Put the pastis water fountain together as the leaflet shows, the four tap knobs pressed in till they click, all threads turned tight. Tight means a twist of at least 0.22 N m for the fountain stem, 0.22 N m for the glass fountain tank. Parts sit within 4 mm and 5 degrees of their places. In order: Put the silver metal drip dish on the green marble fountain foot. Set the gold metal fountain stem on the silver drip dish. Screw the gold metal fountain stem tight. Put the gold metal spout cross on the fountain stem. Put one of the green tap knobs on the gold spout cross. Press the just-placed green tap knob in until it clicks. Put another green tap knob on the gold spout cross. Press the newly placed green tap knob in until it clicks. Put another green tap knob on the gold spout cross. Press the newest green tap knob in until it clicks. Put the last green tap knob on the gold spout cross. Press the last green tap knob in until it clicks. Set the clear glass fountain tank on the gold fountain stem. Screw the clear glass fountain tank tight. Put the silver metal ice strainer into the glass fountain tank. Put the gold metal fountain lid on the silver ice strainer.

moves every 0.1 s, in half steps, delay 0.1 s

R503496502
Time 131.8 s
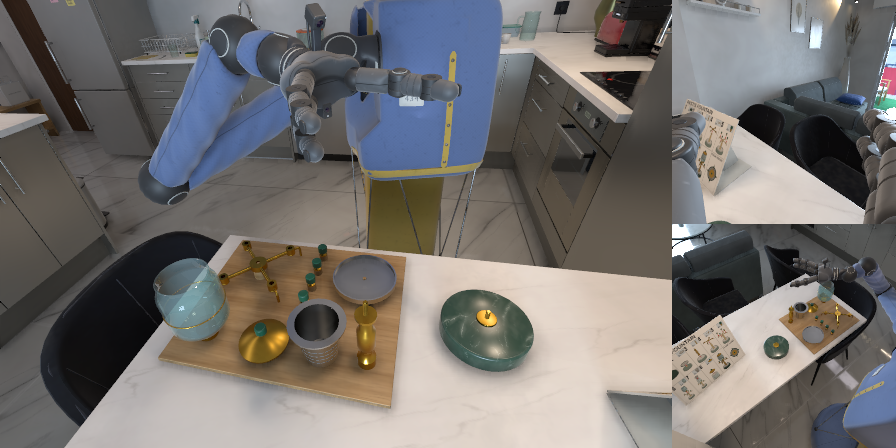C536 R509531342551507414414505449153t500408677i515590678m485590678e386595436

B497503495
B491510483
B482519468
B474528454
B468536442
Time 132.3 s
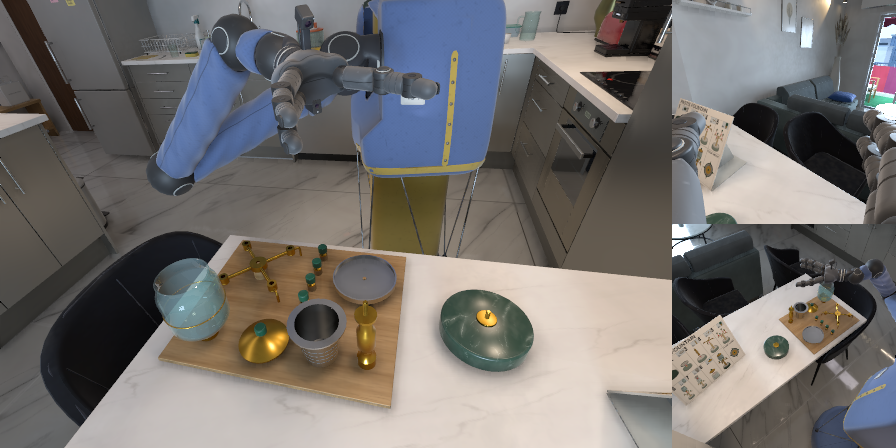C536 R502531351545507411411505455153t500408677i515590678m485590678e386594449

B464541434
B462543431
B462543431
R501500498 B465540436
B470534445
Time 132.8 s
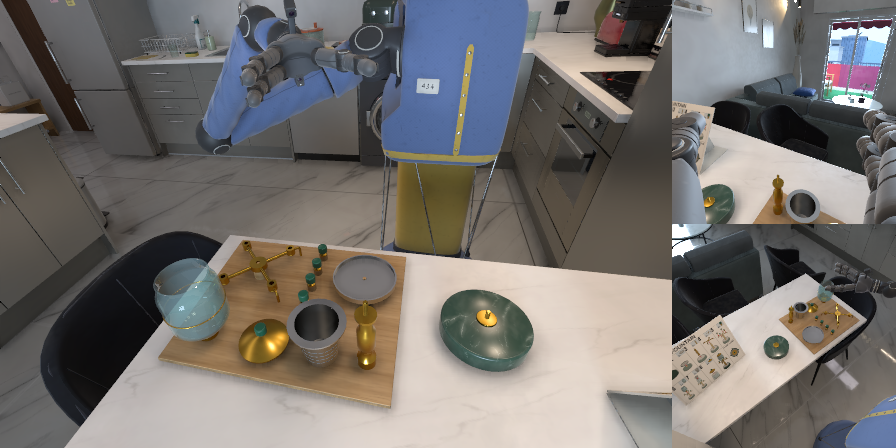C536 R485530389522507403403505478153t500408677i515590678m485590678e395594510

B476526457
B484516473
B493507489
hold
hold
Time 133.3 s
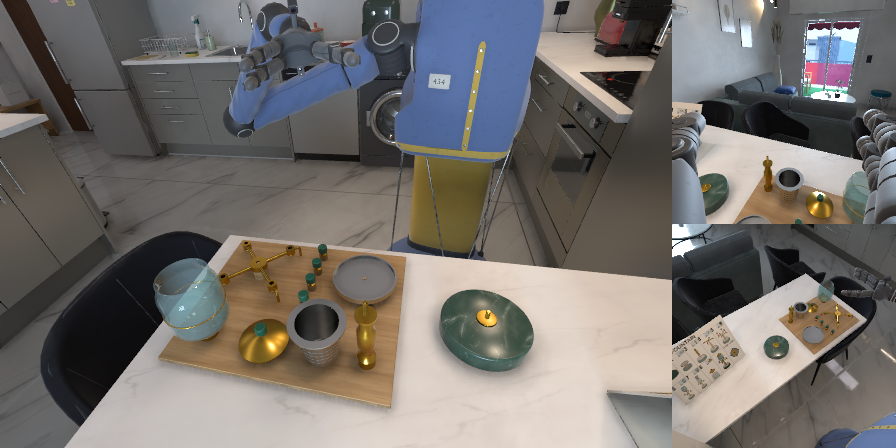C536 R480531406511507401401505489153t500408677i515590678m485590678e407595543

hold
hold
hold
hold
hold
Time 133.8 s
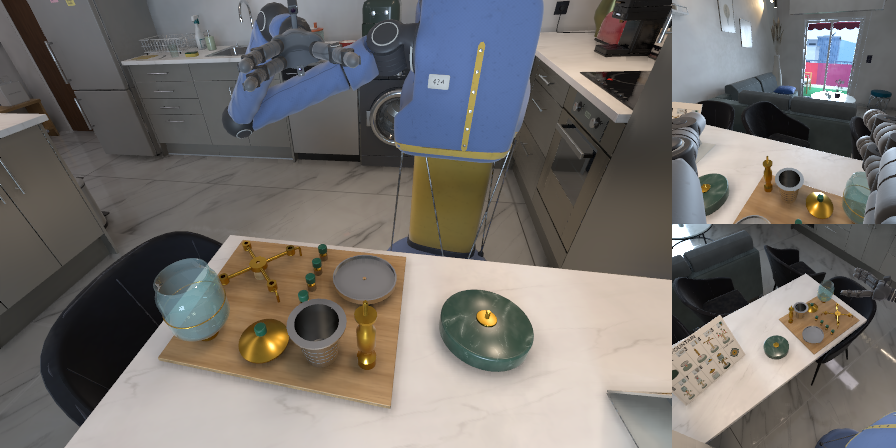C536 R481531406511507401401505489153t500408677i515590678m485590678e407595543

hold
hold
R508498499504506501500e500490480
R511498496512512501500e494466449
R512496494513514503500e491444443
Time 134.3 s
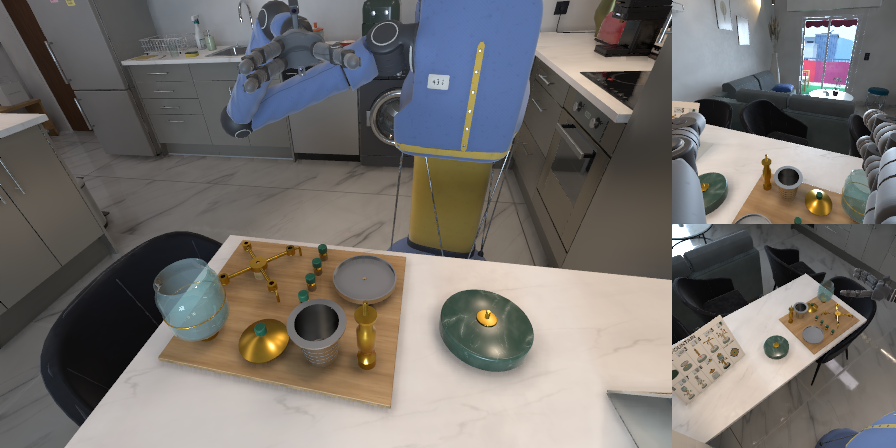C536 R481531405509509401400505492153t500408677i515590678m485590678e407594540

R511496496513516503500e488428450
R508496499512514501500e493430457
R508502499512512501500
R507508498509510502500
R508510496507508501500
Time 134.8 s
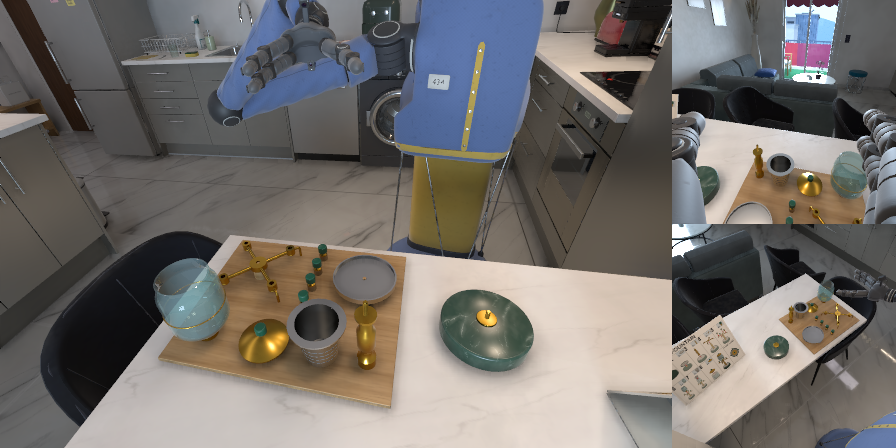C536 R482532404497519402400504504153t500408677i515590678m485590678e405577525

R508510496507508501500e495460491
R508508499507508501500e492442501
R508508499507508501500e492434507
R510510497509508502500e490424510
R507510498509508502500e489418517
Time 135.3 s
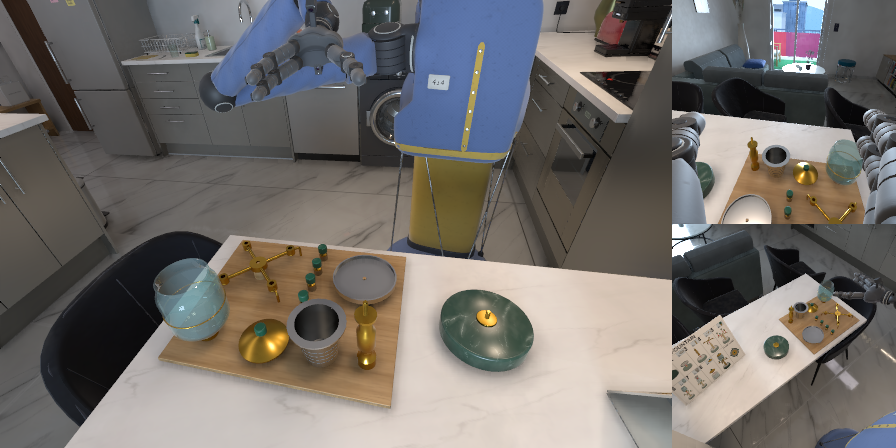C536 R483536403489524404401504512153t500408677i515590678m485590678e405564521

R508510499508508499500
R510510497508506499500e496420515
R507512498508508499500e498412519
R506512499508508499500e502414517
R508514499508508499500e505422509
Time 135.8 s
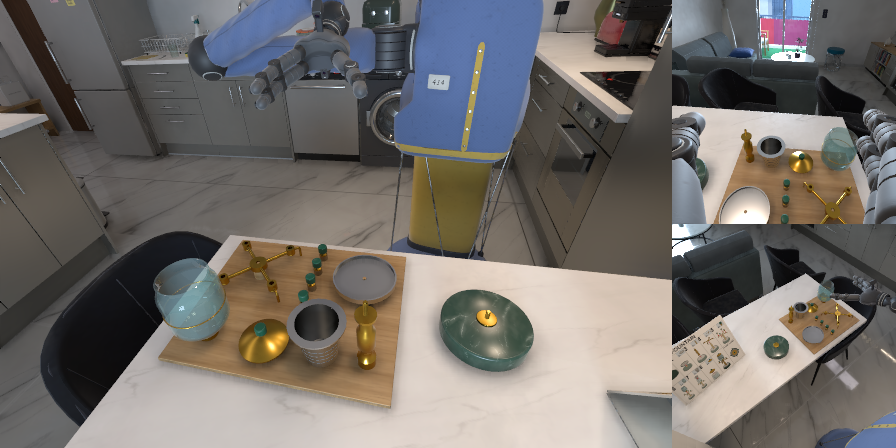C536 R484540402482531406402503520153t500408677i515590678m485590678e404540521

R510518497508508499500e509424505
R508518496508508499500e515418504
R507518498508508499500e519420502
R508518499510508500500e521424496
R507518498510508500500e523428493
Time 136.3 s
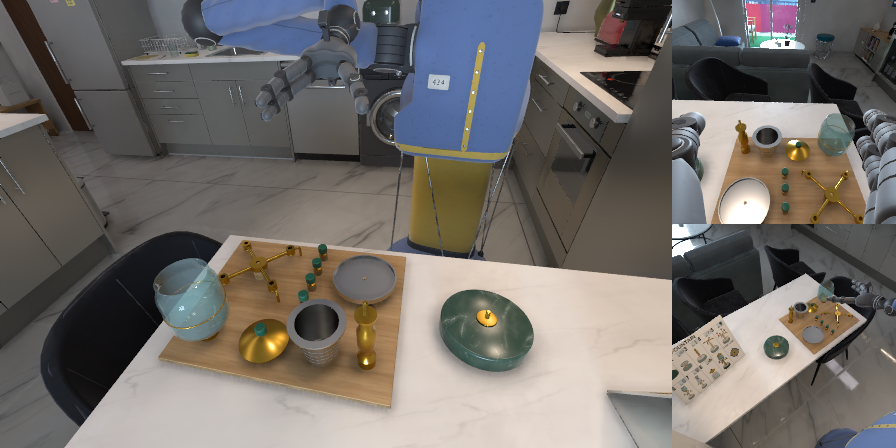C536 R485546401476537410404503527153t500408677i515590678m485590678e408517520

R508516496508510499500e524430488
R507518498508510499500e528432487
R511524496512512497500e544412479
R512530494516518495500e560396465
R513534493516520495500e570400456
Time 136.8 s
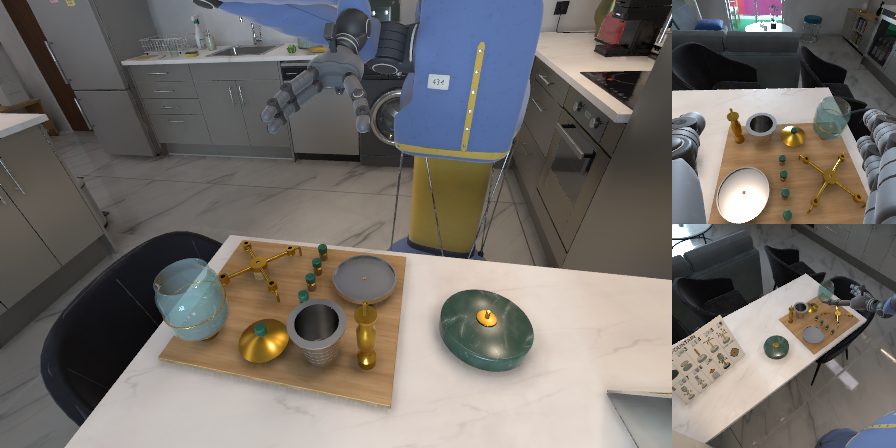C536 R486553400468545416407502536153t500408677i515590678m485590678e417495515

R512534491516520495500e570414453
R510530490518522494500e571424451
R511524489522526492500e578426452
R512514491519522492500e569442463
R510502497510512497500
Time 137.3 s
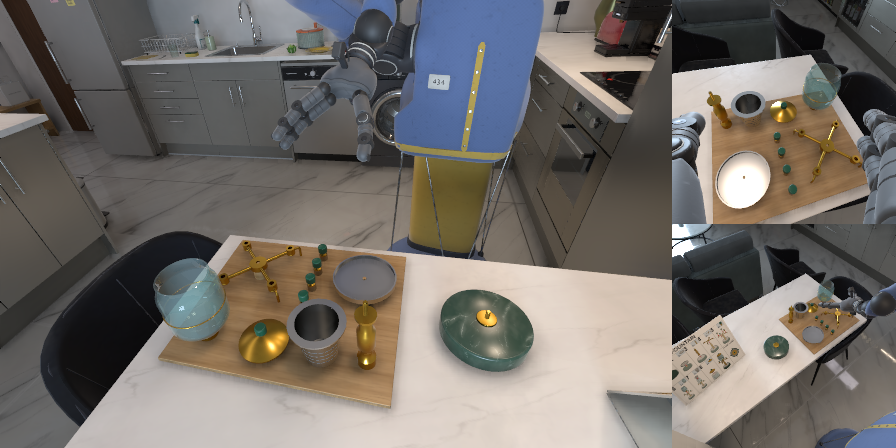C536 R488562397456559433417501555153t500408677i515590678m485590678e438470501

hold
R500498503
hold
hold
R506496499500500500500
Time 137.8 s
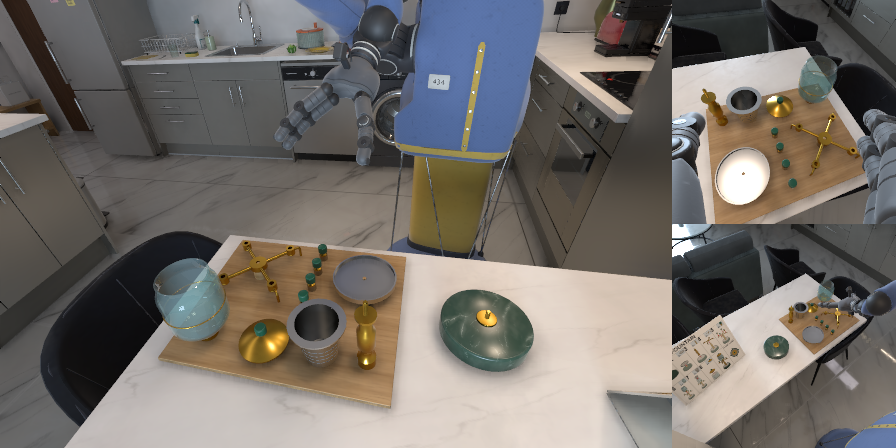C536 R488562397455561435418500558153t500408677i515590678m485590678e443466499

R504498501
R503498502
R507502498508502493500e497498508
R518510486522506479500e508480516
R528530477532508469500e518474509
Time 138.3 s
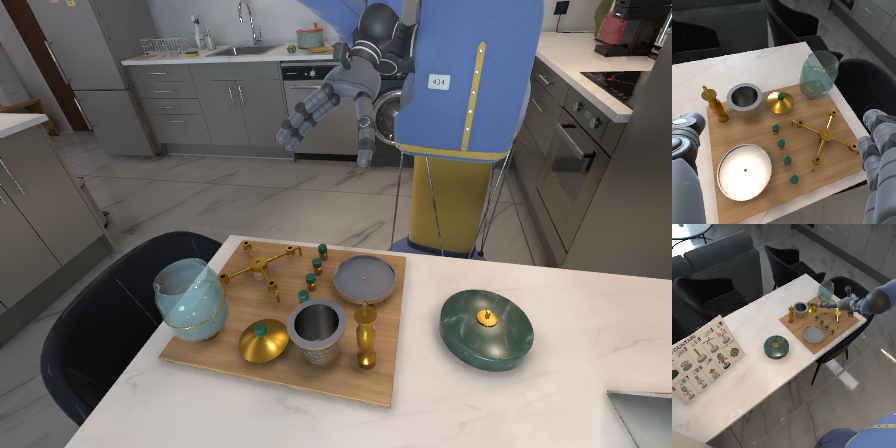C536 R489563396456566439419501559153t500408677i515590678m485590678e443465499

R532562475534508466500e510504480
R532588475533508467500e493542454
R528602474531508471500e484564439
R526604477528508474500e482570438
R528600481526508477500e488570437
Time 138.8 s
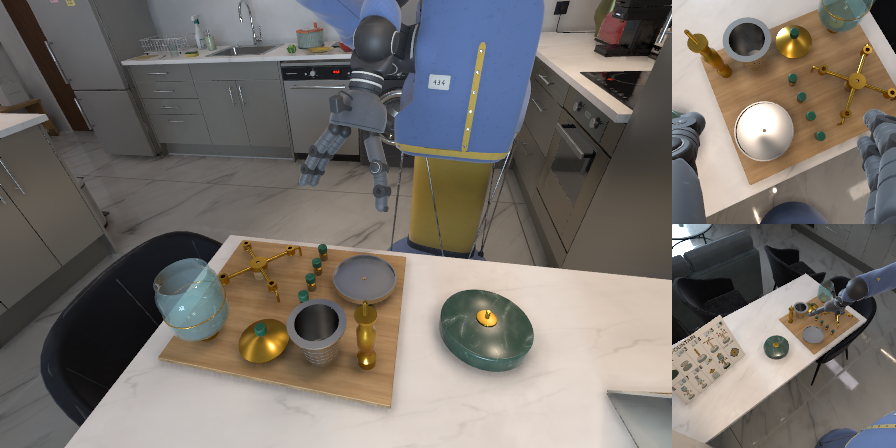C536 R497585390475590465425504566153t500408677i515590678m485590678e446468491

R528600481526508477500e492574435
R530600478528508477500e496578434
R528594477530508475500e502578436
R526578477528508477500
R519550485522508482500
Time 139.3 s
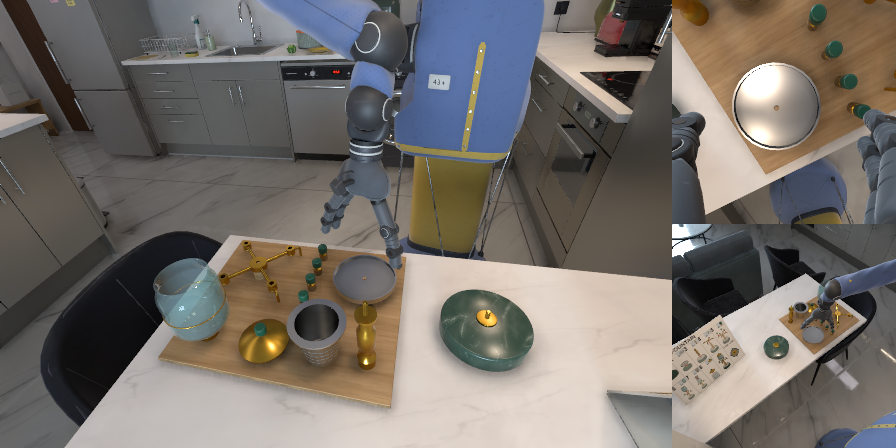C536 R504612384494600492432502573153t500408677i515590678m485590678e447486472

R512520494512504491500
hold
hold
hold
hold
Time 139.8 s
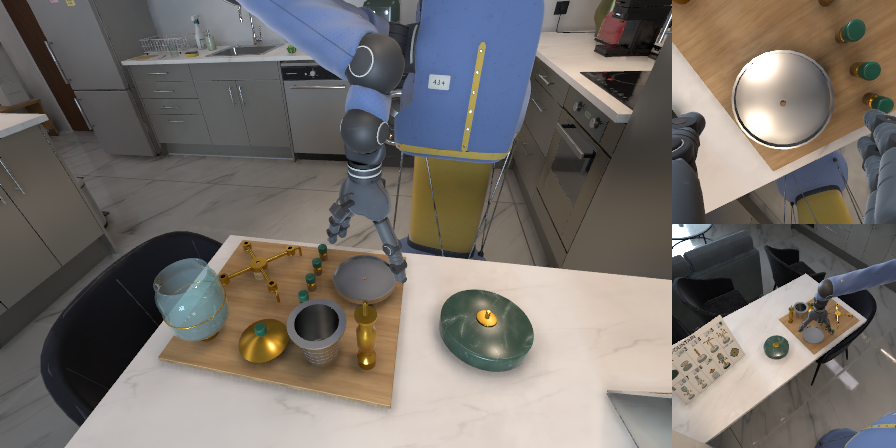C536 R506617383500600500434500575153t500408677i515590678m485590678e448493467

hold
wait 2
R503496502
hold
hold
R500524497
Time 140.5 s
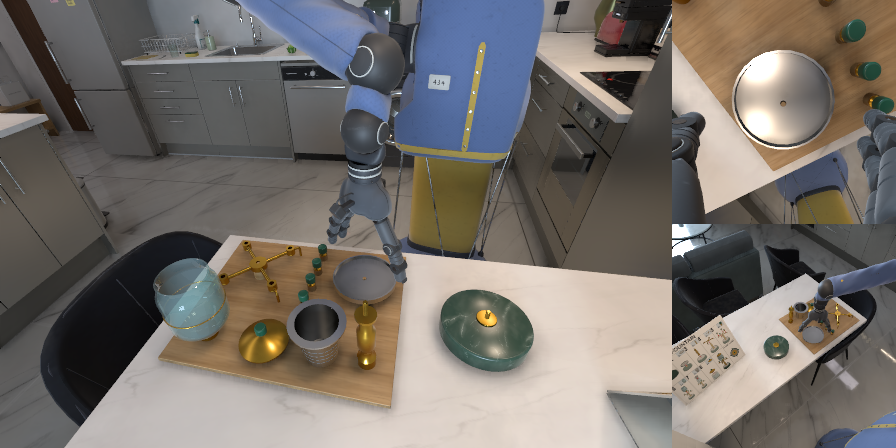C536 R506617383500600500434500575153t500408677i515590678m485590678e448493467

R496550492
R495560494
R498550496
R501538498
R503526500
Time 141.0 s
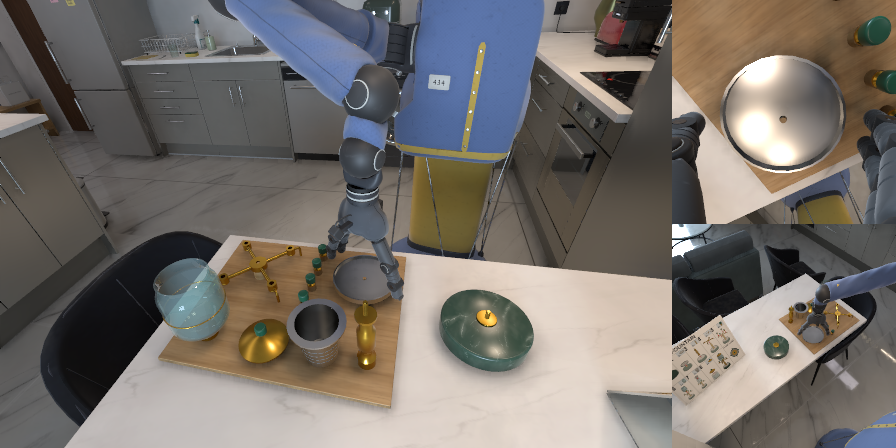C536 R505629382500600501434499575153t500408677i515590678m485590678e447500463

R502512501
hold
hold
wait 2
Rt500508500i500492500m500492500
Rt500512500i500488500m500488500
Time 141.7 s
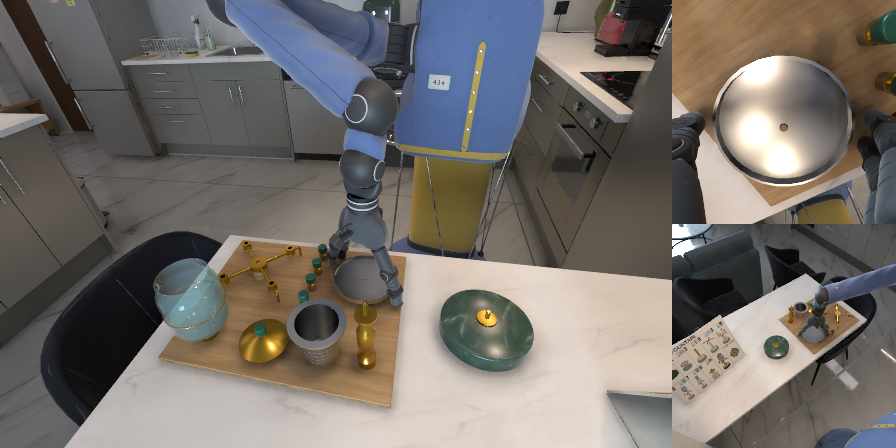C536 R505633381500600500434500575153t500408677i515590678m485590678e447503462

Rt500511500i500489500m500489500
Rt500509499i500491499m500491499
Rt500501500i500496500m500496500
Rt500499502i500498501m500498501
Rt500511504i500491502m500491502
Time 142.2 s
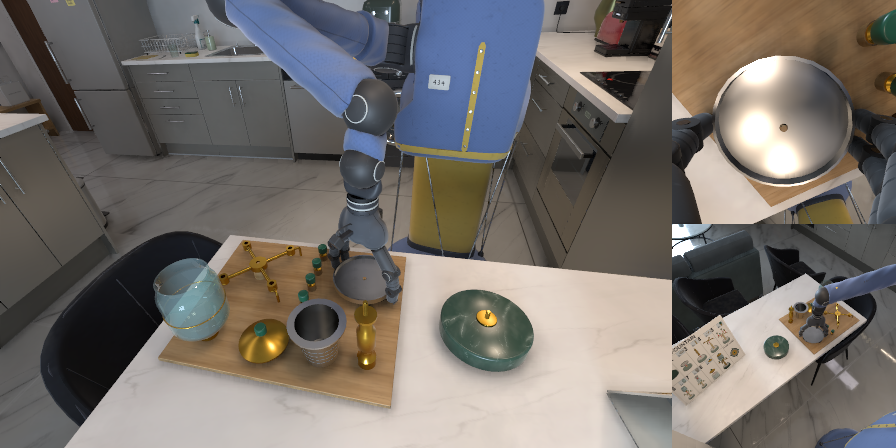C536 R505633381500600500434500575136t500419676i515577678m485577678e447503462

Rt500523505i500483503m500483503
R507486498t500526504i500481503m500481503
R514464495500504500500t500527502i500478502m500478502e510482500
R534448483500506500500e526474490
R563446468500508500500i500477502m500477502e546480467
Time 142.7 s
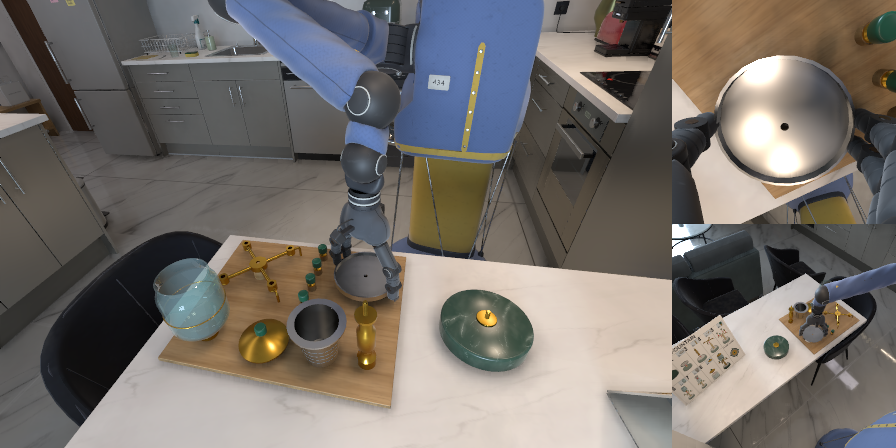C536 R506628380500600500435500576132t500422678i515576679m485576679e448501462

R583456456500508500500m500478502e561490451
R591464449500508500500t500525503i500480502m500480502e570494446
R592470450500508500500t500523503i500481502m500481502e575496447
R591474452499508502500t500522503i500482502m500482502
R594480451500506500500t500521503i500483502m500483502
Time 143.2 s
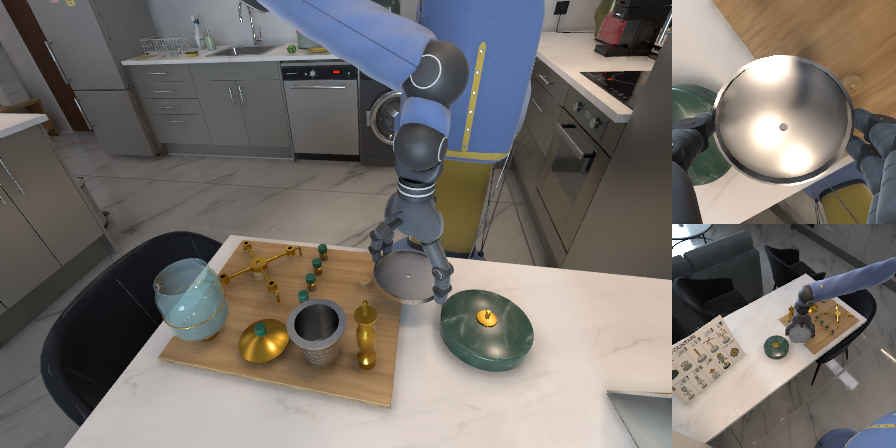C536 R528618368500600501441499581132t500421678i515575679m485575679e464496451

R595486450500506500500
R592494450499506502500t500520503m500484502
R594502451497506500500i500484502
R587508454498506499500
R571514461498506499500e569522463
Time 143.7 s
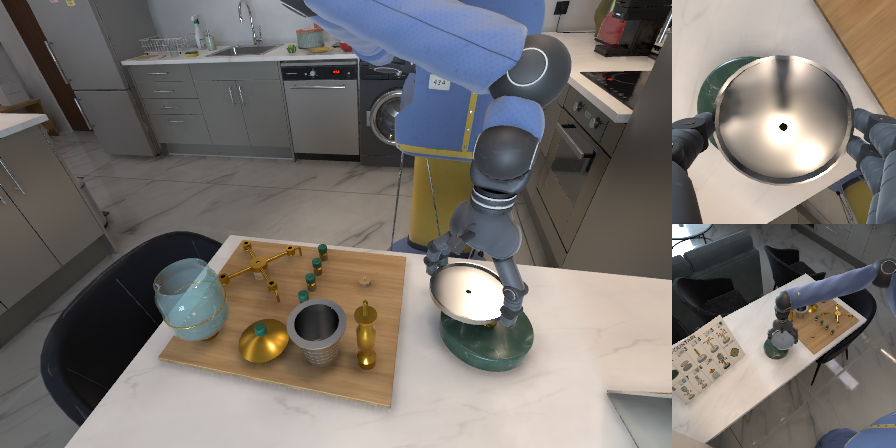C536 R553617354500600501446499584132t500421677i515575679m485575679e487499437

R547512476
R522504492
hold
hold
hold
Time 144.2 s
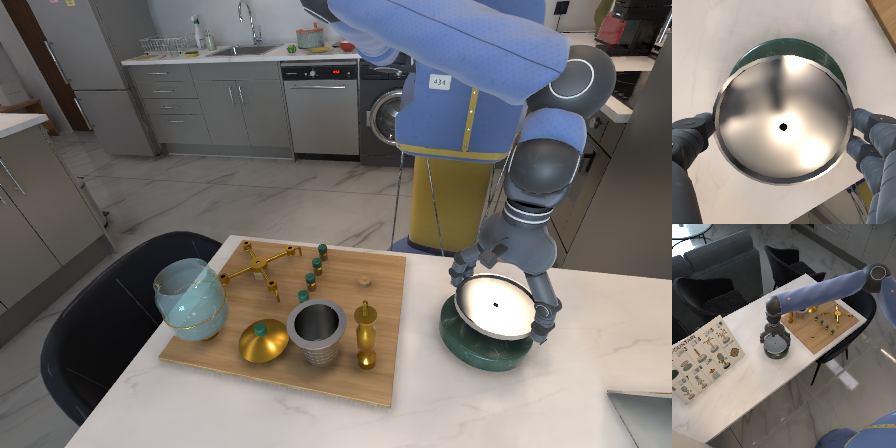C536 R561619349500600500448500585132t500421677i515575679m485575679e497501432

hold
R493500499
R487502497
R488504499
R496506499
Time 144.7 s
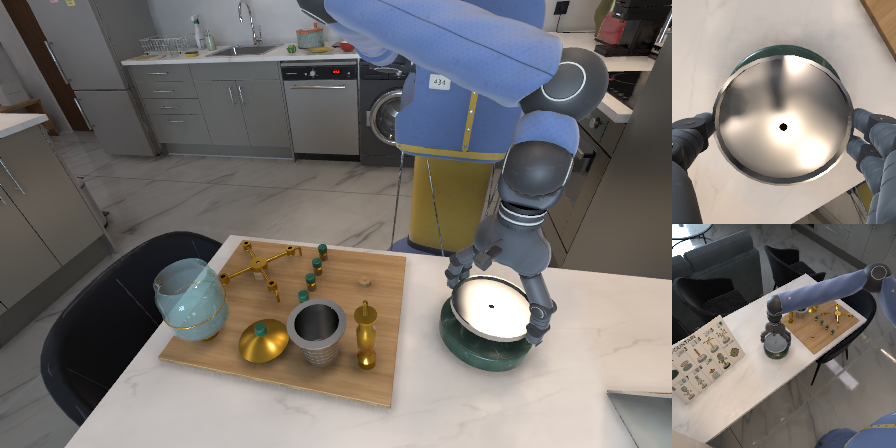C536 R559620348500600500448500585132t500421677i515575679m485575679e496502432

R500504500499502502500
hold
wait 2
R503496502
R503498502
hold
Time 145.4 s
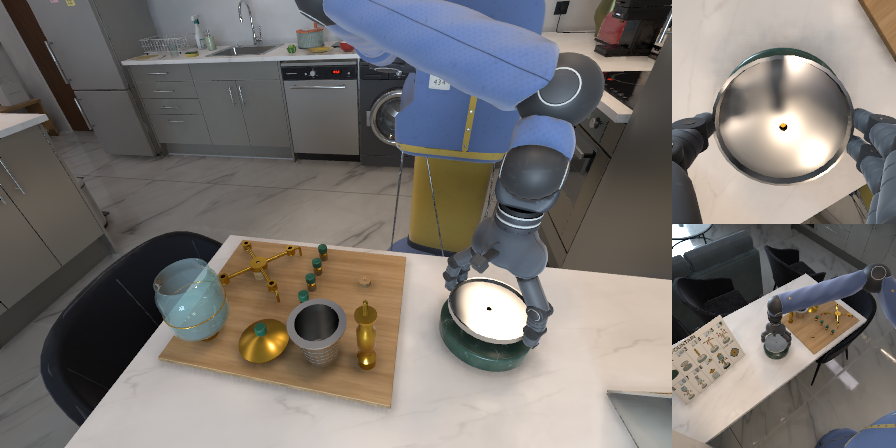C536 R558621348500600500449500586132t500421677i515575679m485575679e495502432

R504502501
R504502501
R502504501
R502504501
R502506501
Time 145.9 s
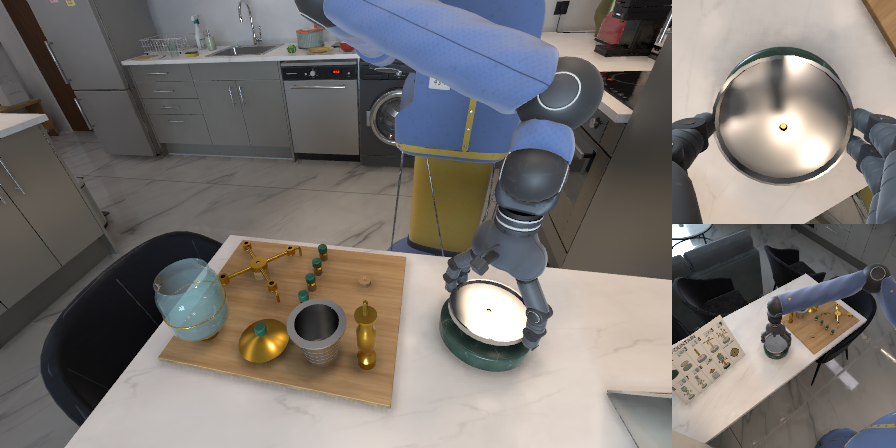C536 R559623348500600500449500586132t500421677i515575679m485575679e495503432

R502508501
R502508501
R503508502
R503506502
R503504502
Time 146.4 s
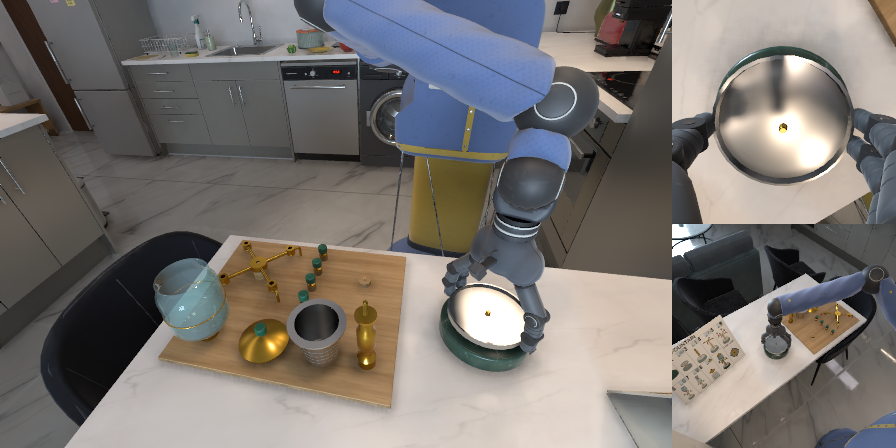C536 R559625349500600500449500586132t500421677i515575679m485575679e495505431

R503502500
R503502500
R502504501t500519503
R502504501
R502496501
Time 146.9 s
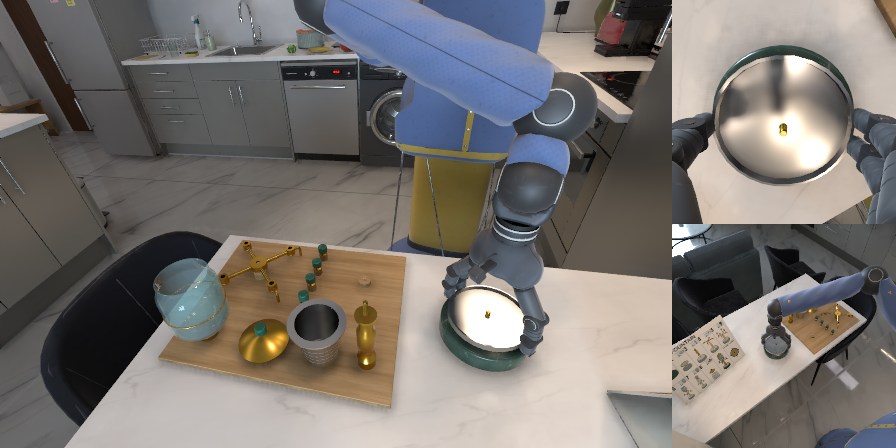C536 R559627348500600500449500586132t500421677i515575679m485575679e495506431

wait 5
Rt500517503i500485502m500485502
R503498502t500509502i500493501m500493501
Rt500499500i500501500m500501500
Rt500499500i500502500m500502500
Rt500498500i500503500m500503500
Rt500497500i500504500m500504500
Rt500492500i500508500m500508500
Rt500494500i500509500m500509500
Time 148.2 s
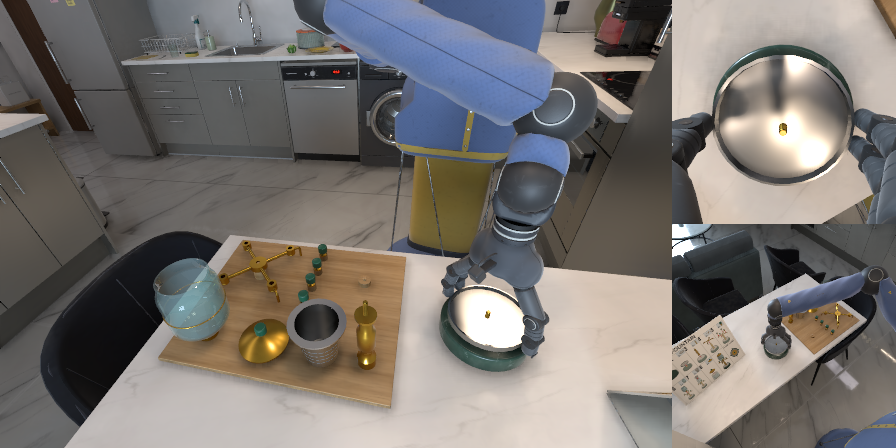C536 R559627349500600500449500586141t500416677i515580678m485580678e495506431

Rt500495500i500507500m500507500
hold
hold
R502484501
R502464501
R502452501
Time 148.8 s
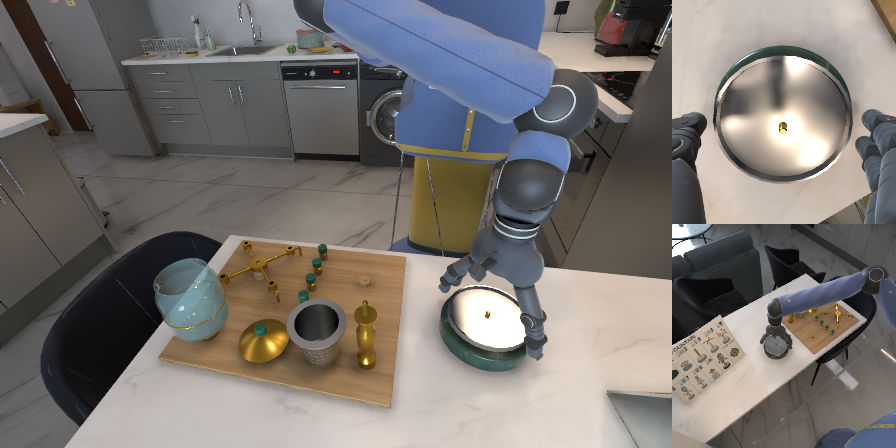C536 R558625348500600500449500586153t500409677i515589678m485589678e495505431

R503454502
R503466500
R503484500
hold
hold
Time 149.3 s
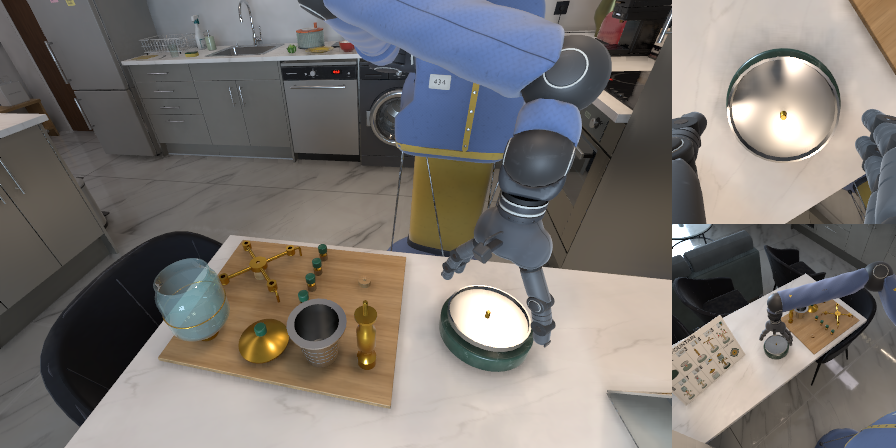C536 R559617348500600500449500586153t500409677i515589678m485589678e495500433

R499496502
R485488496500510500500t500508500i500491500m500491500
R467478490500522500500t500511500i500489500m500489500
R451466482500530500500t500510499i500489499m500489499e497476510
R439456478500534500500t500508499i500490499m500490499e498464516
R434448477500534500500t500506500i500489500m500489500
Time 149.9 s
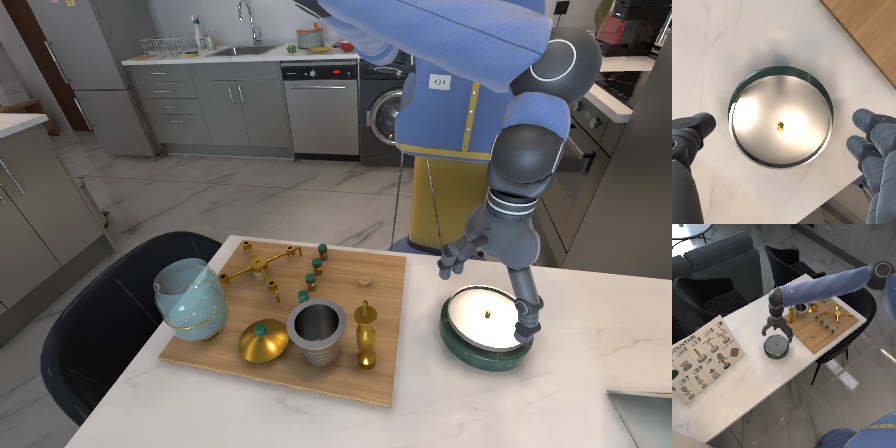C536 R552613346500600500461500592135t500420677i515577678m485577678e493497435

R430450476500534500500t500506500i500488500m500488500
R427450473500534500500t500507500i500488500m500488500e494480511
R424450474500536500500t500508500i500488500m500488500e506470512
R424450474499536502500t500508499i500488500m500488500
R426456475499534502500t500508499i500488500m500488500
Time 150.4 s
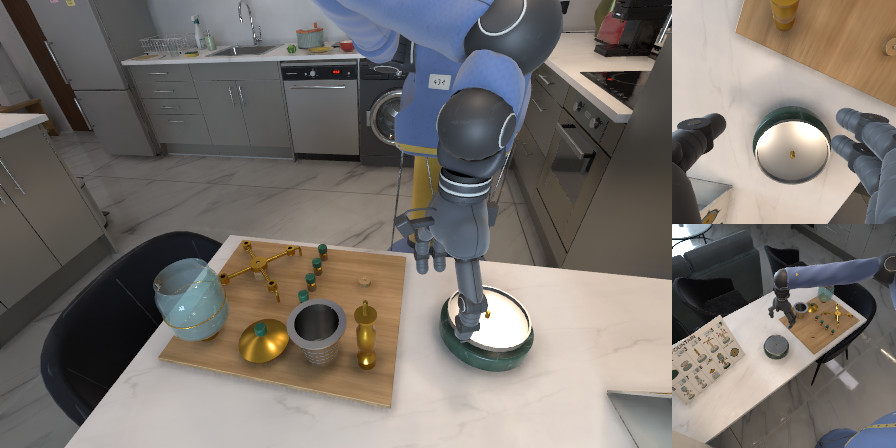C536 R532600339501600500493500600107t500430677i515560678m485560678e490490439

R427464473500534503500t500509500i500488500m500488500
R431472474502534501500t500509500i500488500m500488500e512502494
R445482480499528502500t500510500i500488500m500488500e515496494
R458488485499522502500t500510500i500495500m500495500e509502495
R479494494499512502500t500511500i500495500m500496500
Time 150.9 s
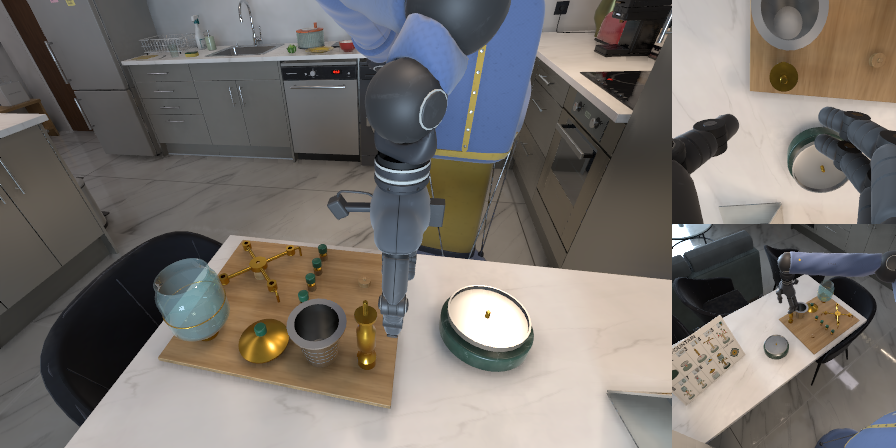C536 R512592332501600500524500597076t500444677i515542678m485542678e490488441

R494496498499504502500t500512500i500498500m500498500
Rt500501500i500499500m500499500
Rt500505499i500494499m500493499
Rt500503500i500499500m500499500
Rt500505500
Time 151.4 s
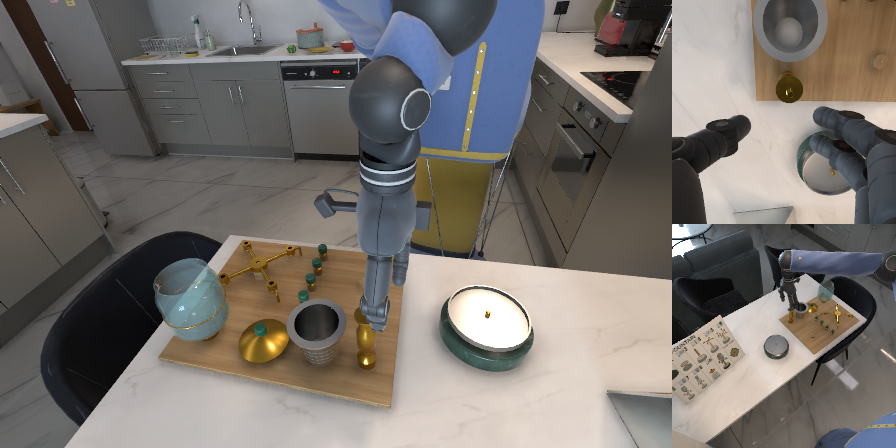C536 R509591331500600500529500596061t500455676i515538678m485538678e490488440

R503498502t500501500i500501500m500501500
Rt500502500i500501500m500501500
R500500503t500504500i500496500m500496500
R489518507
R477538510t500505500
